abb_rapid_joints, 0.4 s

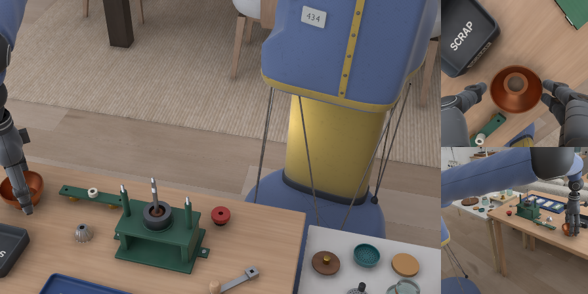R joints 121 57 -133 95 -73 15 -106, 757 -543 48, 0 0 -100, -64 -77 0, 110, tips 0 -67 177, 15 65 179, -15 65 178. Torso joints 526. Camera 1332 227 925, -68 -31 -67, -41 91 0
MoveAbsJ [121.3,56.9,-132.8,95.0,-72.8,14.9,-106.3], vmax, fine, tool0;
g_MoveTo 110.1;
Set_thumb [0.0,-67.1,176.9];
Set_index [15.2,65.5,178.6];
Set_middle [-15.2,65.4,178.4];
Set_torso [526.0];

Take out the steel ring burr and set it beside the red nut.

MoveAbsJ [122.5,56.9,-132.3,95.0,-74.3,15.6,-106.6], vmax, fine, tool0;
g_MoveTo 111.4;
Set_thumb [0.0,-67.6,176.9];
Set_index [15.2,66.2,178.5];
Set_middle [-15.2,66.2,178.4];
